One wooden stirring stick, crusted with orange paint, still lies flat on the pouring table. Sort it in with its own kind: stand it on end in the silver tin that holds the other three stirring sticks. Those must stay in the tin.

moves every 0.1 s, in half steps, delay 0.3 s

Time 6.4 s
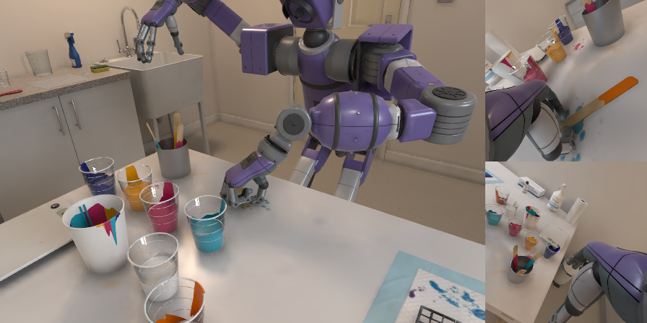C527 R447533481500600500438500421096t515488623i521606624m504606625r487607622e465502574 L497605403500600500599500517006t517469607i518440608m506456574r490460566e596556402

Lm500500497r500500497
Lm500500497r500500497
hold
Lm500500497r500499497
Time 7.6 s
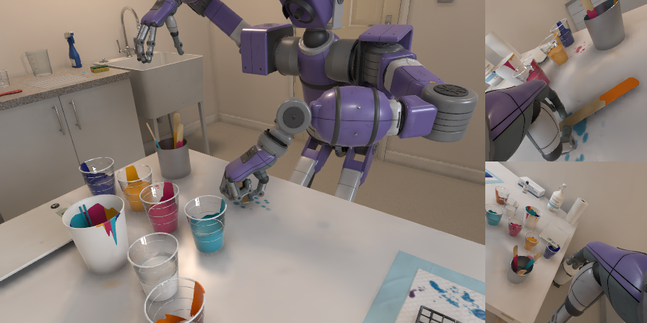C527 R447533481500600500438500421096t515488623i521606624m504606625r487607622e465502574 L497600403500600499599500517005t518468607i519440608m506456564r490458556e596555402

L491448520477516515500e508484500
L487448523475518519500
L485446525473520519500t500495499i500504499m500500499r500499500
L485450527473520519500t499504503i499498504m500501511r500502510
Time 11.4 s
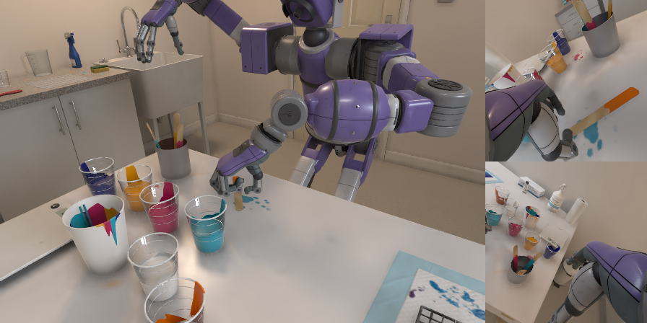C527 R447533481500600500438500421096t515488623i521606624m504606625r487607622e464501574 L494598401500600500600500506016t517474606i517431607m506456574r490460566e592552402

L500518500
L500514500
hold
hold
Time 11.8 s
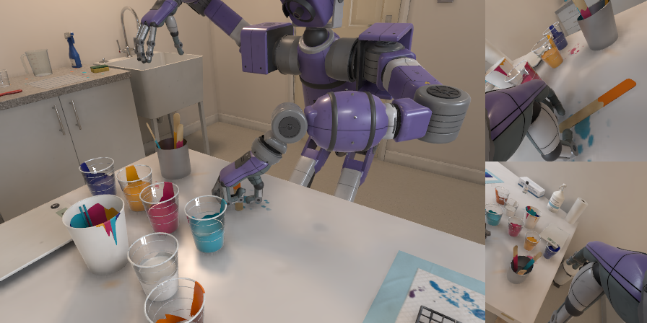C527 R447533481500600500438500421096t515488623i521606624m504606625r487607622e464501574 L494604402500600500600500506016t517474606i517431607m506456574r490460566e593556403

hold
Lt500496501i500504501
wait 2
Lt501497500i501504501
Li501504501
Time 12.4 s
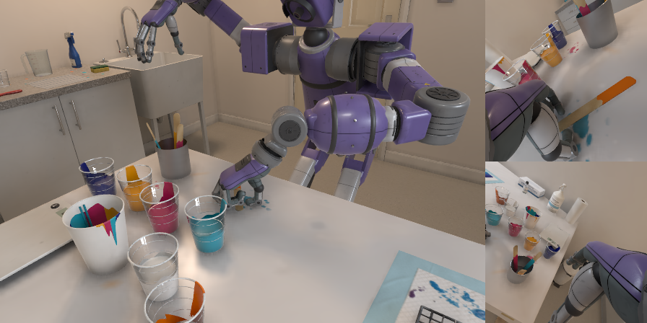C527 R447533481500600500438500421096t515488623i521606624m504606625r487607622e464501574 L494606402500600500600500507015t517474606i517432607m506456574r490460566e593556403

Lt501498500i501504501
Lt500498500i500504500
Lt500497500i500504500
Lt499500500i499500500
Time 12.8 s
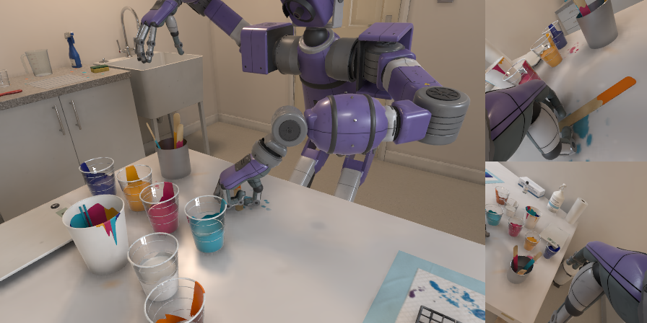C527 R447533481500600500438500421096t515488623i521606624m504606625r487607622e464501574 L494605402500600500600500507008t517470606i518438607m506456574r490460566e593556403

Lt500498499i500503499m500500499r500500499
Lt501495497i501506497m500500497r500500497
Lt501492496i501508496
Lm500500497r500500497
Lt501492496i502509496m500500497r500500497
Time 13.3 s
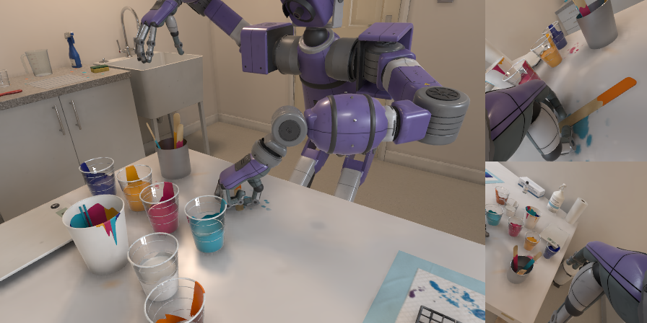C527 R447533481500600500438500421096t515488623i521606624m504606625r487607622e464501574 L494605402500600500600500506006t517469606i518439607m506456574r490460566e593556403

Lm500500497r500500497
Lm500500497r500500497
hold
L500502500m500500497r500499497
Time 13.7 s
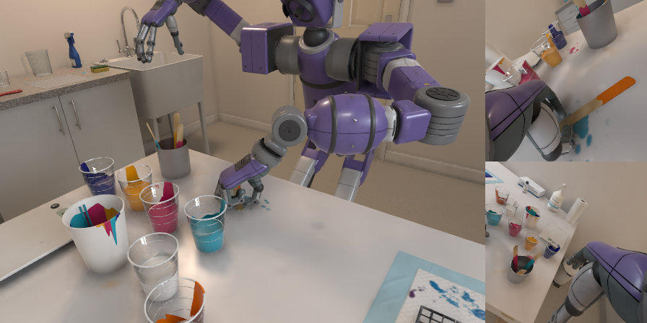C527 R447533481500600500438500421096t515488623i521606624m504606625r487607622e464501574 L494605402500600500600500506005t518468606i518439607m506456570r490460562e593556403

L500492502
L500476502m500500497r500499498
L498460504
L496448508496502504500m500499498r500499499e504474498
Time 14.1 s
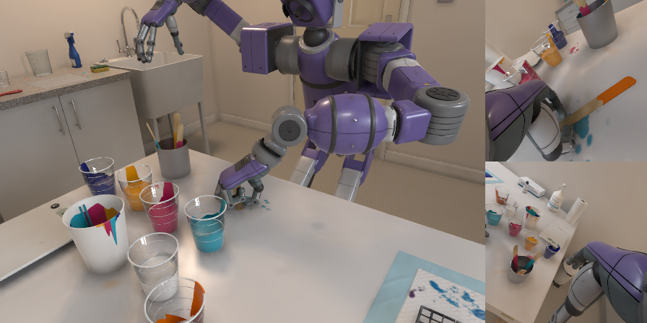C527 R447533481500600500438500421096t515488623i521606624m504606625r487607622e464501574 L494605402500600500600500507005t518468606i519439607m506456566r490459558e593556403

L493440512490506508500e504470498
L493436516485510513500
L493442520479514515500
L491446520477516517500
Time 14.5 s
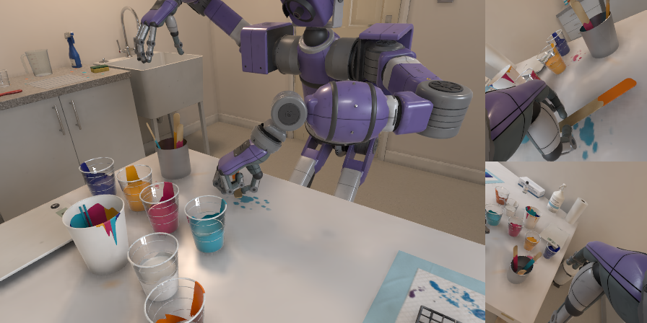C527 R447533481500600500438500421096t515488623i521606624m504606625r487607622e464501574 L493596403498600498600502505006t518468607i519440608m506456564r490458556e593553402

L487448525475518519500
L487450527475518521500
L485448529473518521500
L485450531473518521500
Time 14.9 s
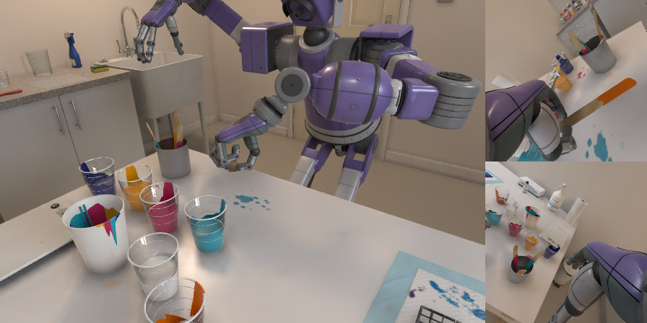C527 R447533481500600500438500421096t515488623i521606624m504606625r487607622e464501574 L491584406485597483599514494006t518468607i519440608m506455563r490458556e595548402

L483454531475518519500e500486500
L481454533475518521500
L481458533475516521500
L481460535475518521500
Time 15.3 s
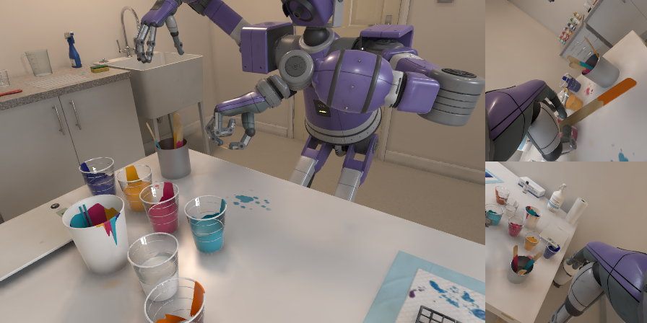C527 R447533481500600500438500421096t515488623i521606624m504606625r487607622e464501574 L487572412467589467594526476006t518468607i519440608m506455563r490458556e596547402

L481462535475518519500
L479462535475516519500
L477464535475518521500
L479468533475518521500
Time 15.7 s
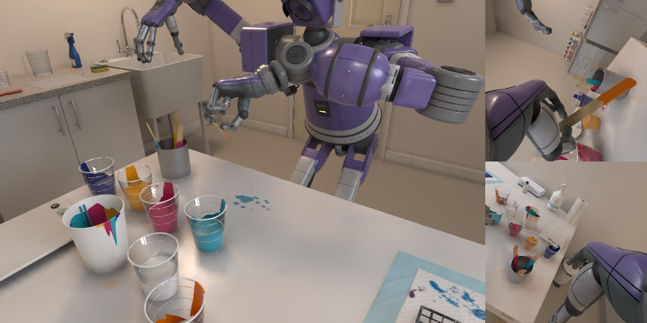C527 R447533481500600500438500421096t515488623i521606624m504606625r487607622e464501574 L482562419449575457585534459006t518468607i519440608m506455563r490458556e595546402

L479470533473518521500
L479472535473518521500
L479474533475518521500
L479478531475516521500
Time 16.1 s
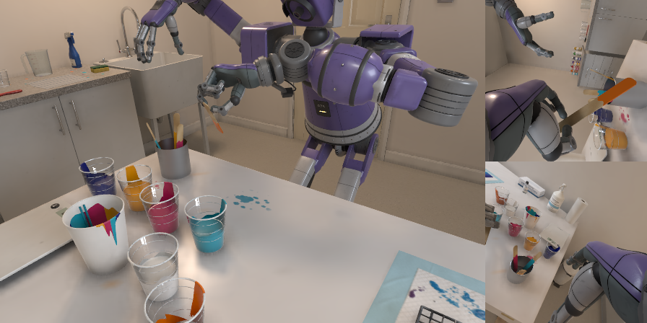C527 R447533481500600500438500421096t515488623i521606624m504606625r487607622e464501574 L477554426433557452573536442006t518468607i519440608m506455563r490458556e592547402

L479480529473516521500
L481482527475518519500
L481484527475518519500
L483488525473518521500
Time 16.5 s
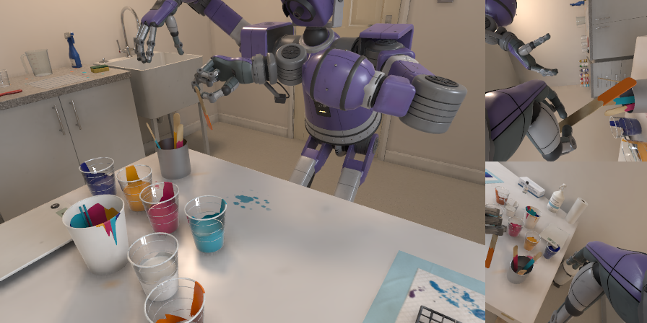C527 R447533481500600500438500421096t515488623i521606624m504606625r487607622e464501574 L472548434420535452559533426006t518468607i519440608m506455563r490458556e589550402

L483492523473518521500
L485496519475518521500
L487498517477516519500
L489500512479514517500
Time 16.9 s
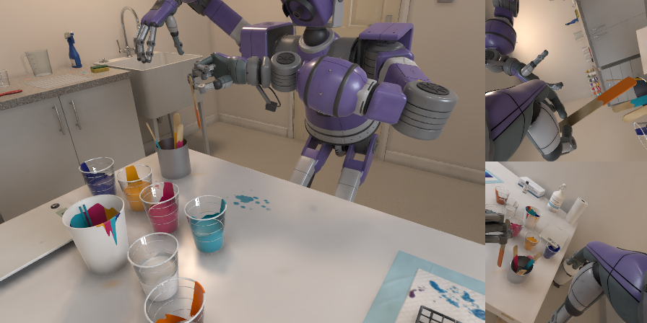C527 R447533481500600500438500421096t515488623i521606624m504606625r487607622e464501574 L468544439410513459544524413006t518468607i519440608m506455563r490458556e586553403

L489502512481512515500
L490506510486508511500
L490510510492506506500
L492510506496504504500
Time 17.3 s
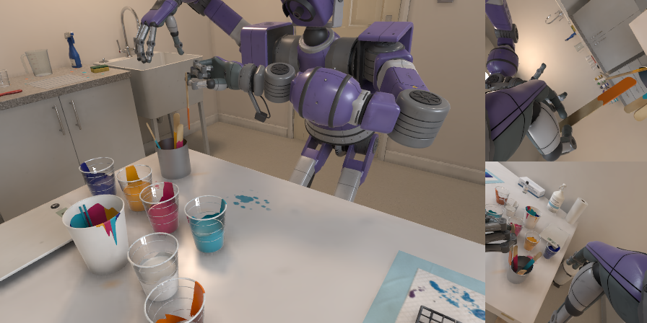C527 R447533481500600500438500421096t515488623i521606624m504606625r487607622e464501574 L464542443405494469530514406006t518468607i519440608m506455563r490458556e584558404

hold
hold
L500500502
hold
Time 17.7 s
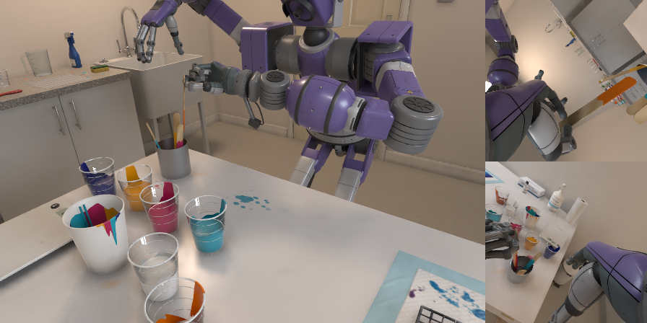C527 R447533481500600500438500421096t515488623i521606624m504606625r487607622e464501574 L463544445404488473526510404006t518468607i519440608m506455563r490458556e582561405

L498510498498500500500
L494528492496498504500
L492546492496498504500
L492558498
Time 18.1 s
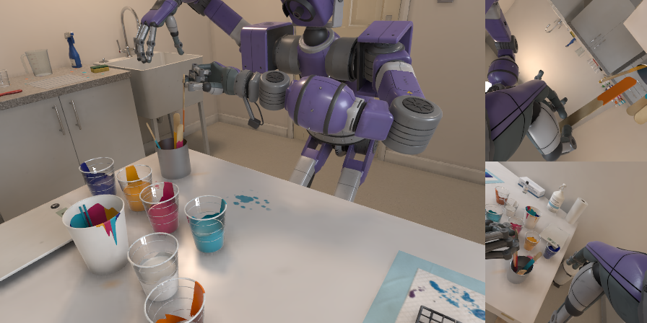C527 R447533481500600500438500421096t515488623i521606624m504606625r487607622e464501574 L463544445404488473526510404006t518468607i519440608m506455563r490458556e582561405

L494564504
L496568506
L496564506
L494554504
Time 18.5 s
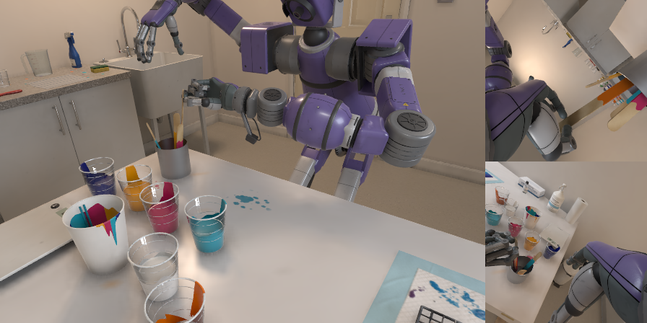C527 R447533481500600500438500421096t515488623i521606624m504606625r487607622e464501574 L461554444405486472527508404006t518468607i519440608m506455563r490458556e582570407

L494544502
L496530502
L498518502
L498506500
